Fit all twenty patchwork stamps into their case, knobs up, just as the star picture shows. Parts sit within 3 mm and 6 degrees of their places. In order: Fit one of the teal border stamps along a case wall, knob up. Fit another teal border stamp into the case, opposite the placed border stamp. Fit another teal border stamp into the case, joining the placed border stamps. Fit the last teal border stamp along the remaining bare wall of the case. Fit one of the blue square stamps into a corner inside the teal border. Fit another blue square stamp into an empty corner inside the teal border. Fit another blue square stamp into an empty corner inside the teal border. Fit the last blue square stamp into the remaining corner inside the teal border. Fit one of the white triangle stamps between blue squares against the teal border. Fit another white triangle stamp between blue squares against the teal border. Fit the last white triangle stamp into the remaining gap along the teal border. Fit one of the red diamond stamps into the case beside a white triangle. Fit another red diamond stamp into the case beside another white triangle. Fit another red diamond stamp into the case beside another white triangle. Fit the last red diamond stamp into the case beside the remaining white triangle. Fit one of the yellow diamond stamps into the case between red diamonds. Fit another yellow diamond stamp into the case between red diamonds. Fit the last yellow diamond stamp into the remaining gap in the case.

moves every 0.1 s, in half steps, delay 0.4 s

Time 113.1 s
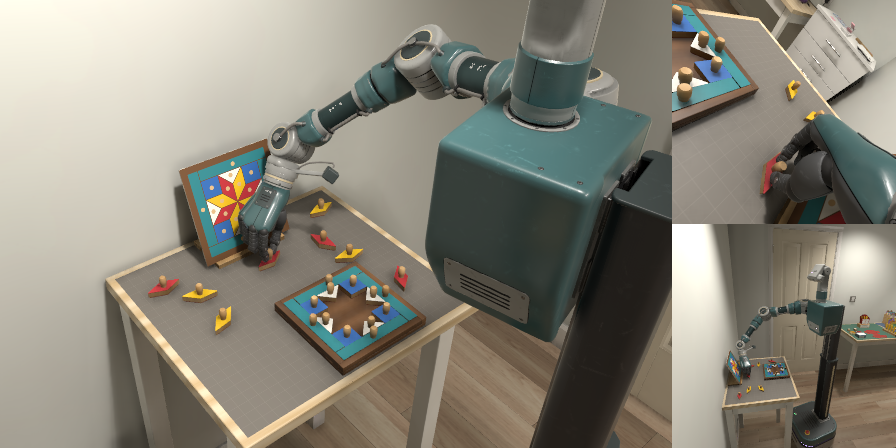C537 R473722520500600500450500413003t515533625i516558626m506544574r490540566l479539560e543622528

R499454494500502498500m500500497r500500497l500500498
R497454478500508498500m500500497r500501497l500500498e520476511
R496460458500514500500e518472512
R493470434500524500500m500500497l500501499e507464507
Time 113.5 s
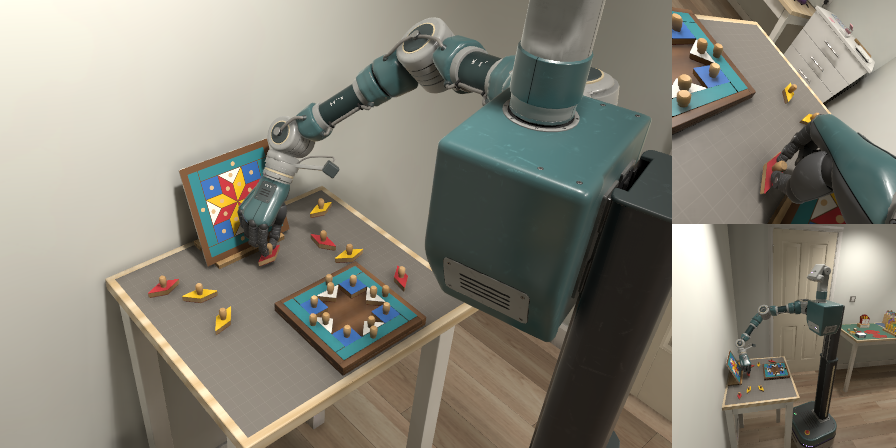C537 R473718521500600500450500413002t515534624i516558626m507544570r490540561l479539556e544620529

R490482415500532500500
R493492406500536500500r499501499l500501499
R495496410500536500500
R500498415500536500500
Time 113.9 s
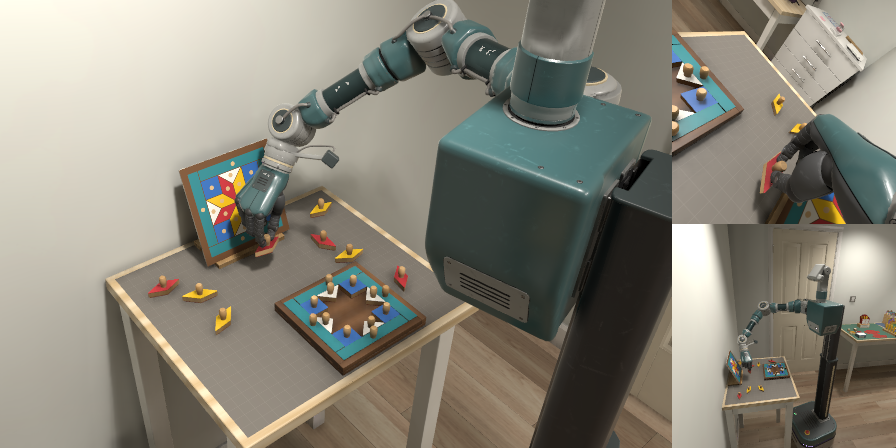C537 R472709515500600500443500418002t515534624i516558626m507544567r490541558l479540553e547613531

R503498425498534502500
R504498445498526502500
R508500469500518500500e480486487
R507500479502512500500e493494495
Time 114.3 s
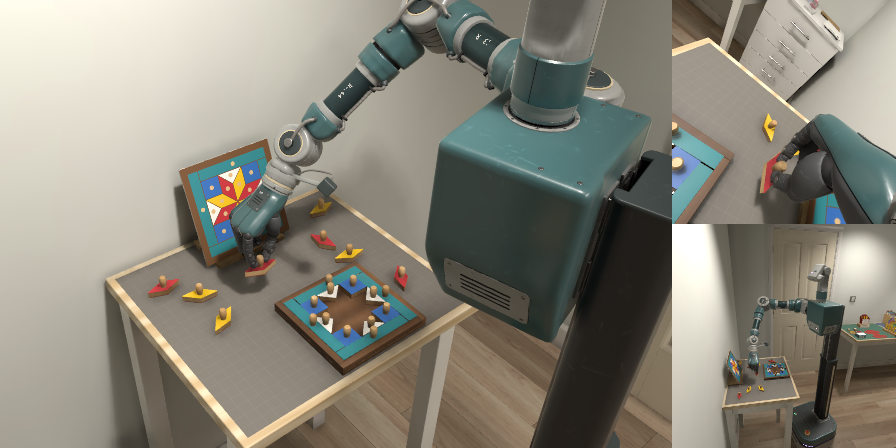C537 R471708496501600500424500436002t515534624i516558626m507544565r490542557l478541552e543603530

R509500478502512500500e498500498
R507498477500512500500e498506500
R510498472500516500500
R519500463500526500500
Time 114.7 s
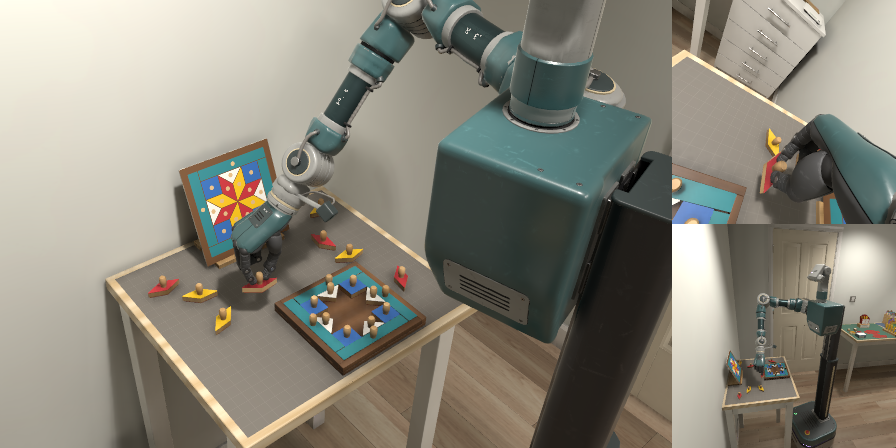C537 R472708486500600499414499449002t515534624i516558626m507544565r490542557l478541552e535595525

R532502459500534500500e514526510
R541500464500536500500e531538522
R549498473500536500500e544552526
R556498482500536500500e559560530
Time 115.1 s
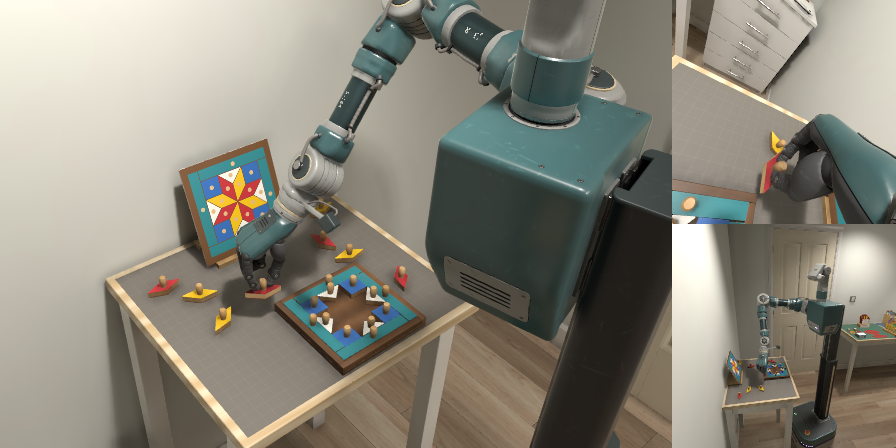C537 R474708481500600500408500460002t515534624i516558626m507544565r490542557l478541552e535595525

R563500489500536500500e571568530
R568500496500536500500e580572525
R573502504502536500500e592576519
R578500509502536500500e599568514
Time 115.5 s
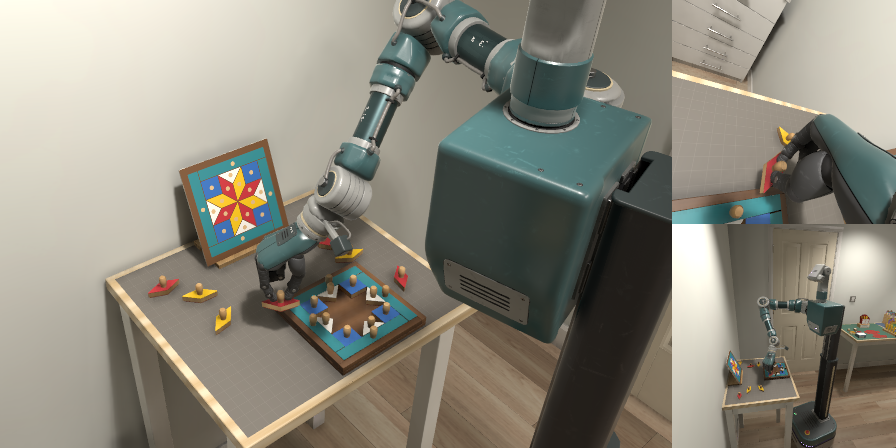C537 R483708474500600500401500486002t515534624i516558626m507544565r490542557l478541552e541603529

R583502514502536500500
R587504516500534500500
R579506517500532500500e592534497
R563512515502526500500
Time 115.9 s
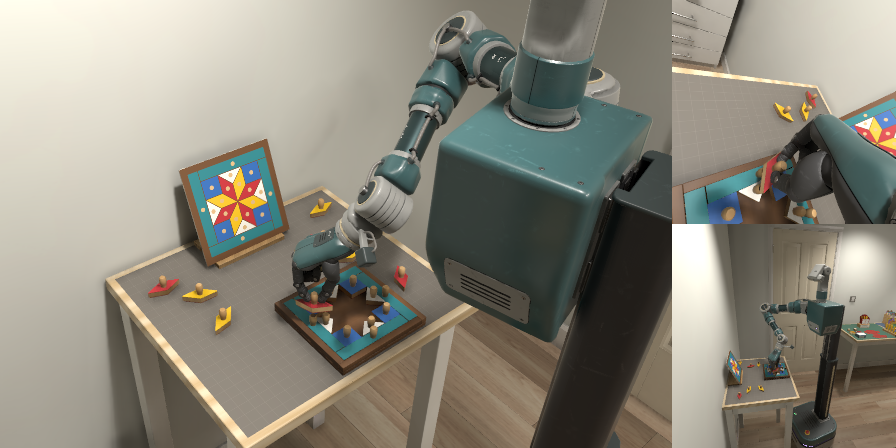C537 R496708474500600500401500510002t515534624i516558626m507544565r490542557l478541552e558618534

R544514510502516500500
R518508501
R504502497500502500500
hold
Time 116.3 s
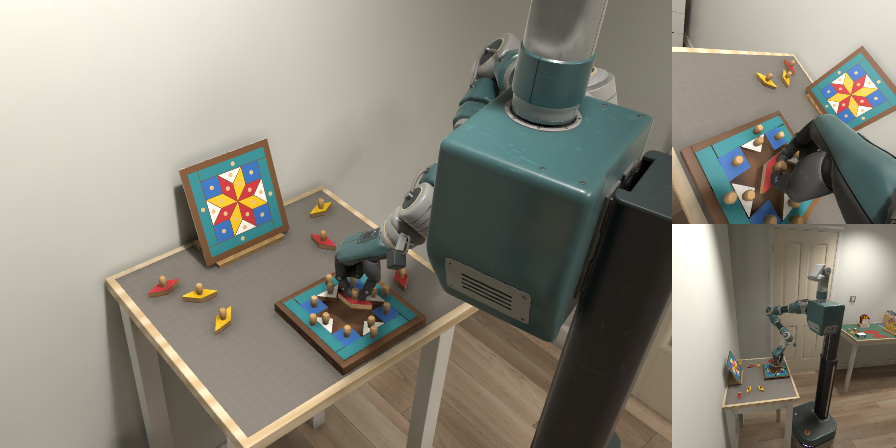C537 R516709479500600500407500538002t515534624i516558626m507544565r490542557l478541552e577628535

hold
hold
R500512500500494500500
R500526502498490500500
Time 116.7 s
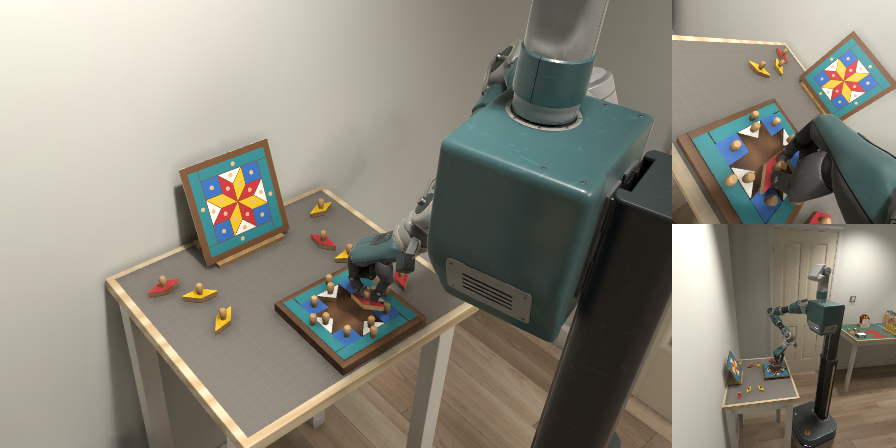C537 R520710480500600501409499542002t515534624i516558626m507544565r490542557l478541552e583630534

R500530502498492500500
R500528500
R499524496
R499520496
R503516495e494504499
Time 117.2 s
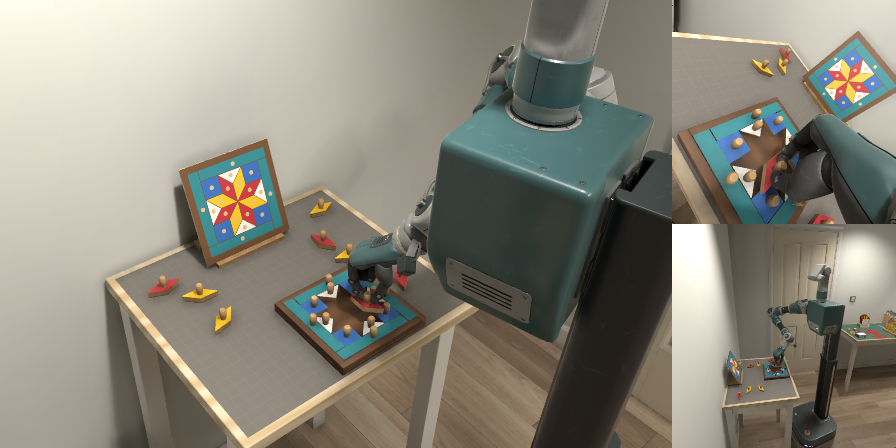C537 R520712480500600500408499540002t515534624i516558626m507544565r490542557l478541552e584630534

R505514495
R501508496
hold
R502500498
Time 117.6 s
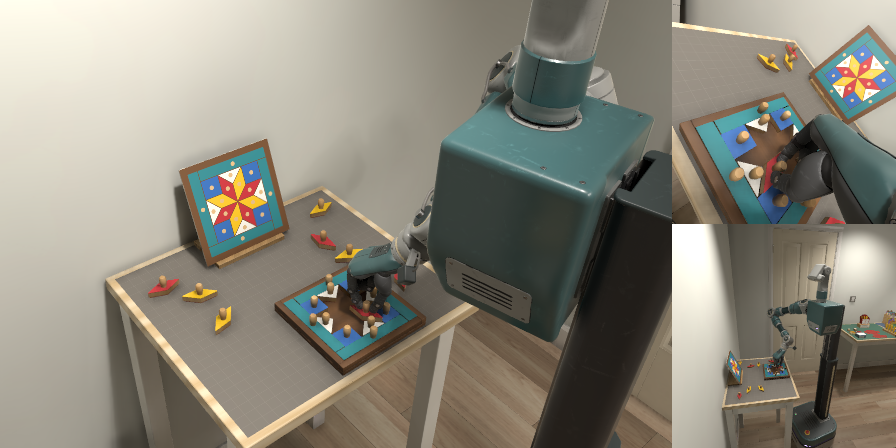C537 R520718480499600499407500538002t515534624i516558626m507544565r490542557l478541552e584633533

hold
hold
R500500498
Rt501506498i501493498
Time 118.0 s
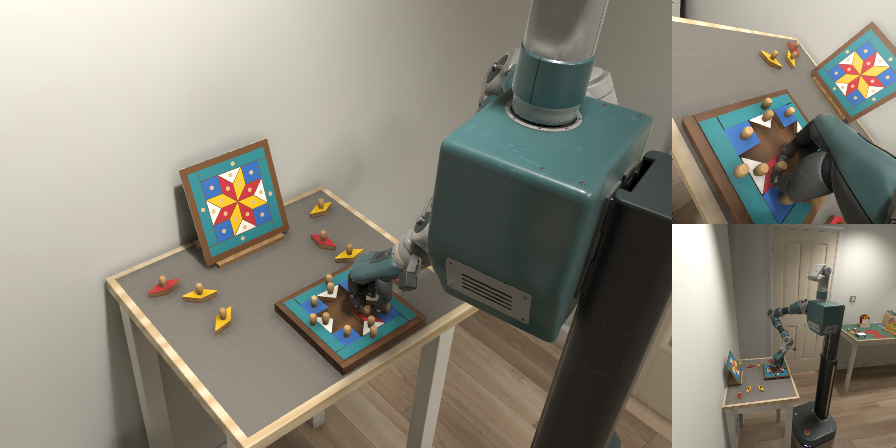C537 R521720480499600499407500538002t515534624i516558626m507544565r490542557l478541552e583633533

Rt500502500i500498500
R500502498t500499500i500501500
Rt500499500i500501500
Rt500499500i500502500
Rt500498500i499503500
R502500498t500494500i499508500m500500502r500500501l500500501
R502492498t500490499i499512499m500501504r500500502
R501480496t500490499i499511499m500500504r500498506l501497503
R499468496t500497500i500504500m499501504r500499505l501498504
